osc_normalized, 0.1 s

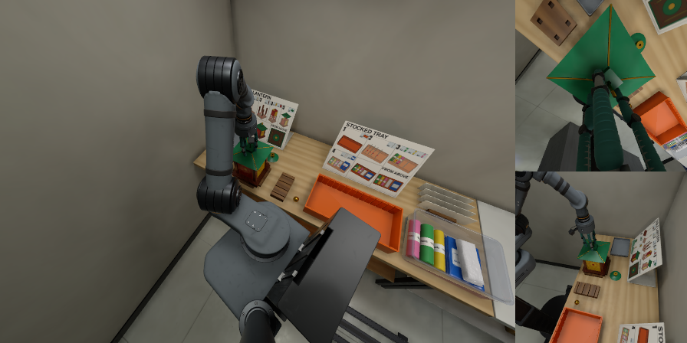R 408 -285 224, 1 -6 -100, 21 -98 6, 52. Camera -13 116 881, 37 -42 -83, -75 -67 0

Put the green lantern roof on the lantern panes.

[0.000, 0.000, 0.000, 0.000, 0.000, 0.000, -0.09]
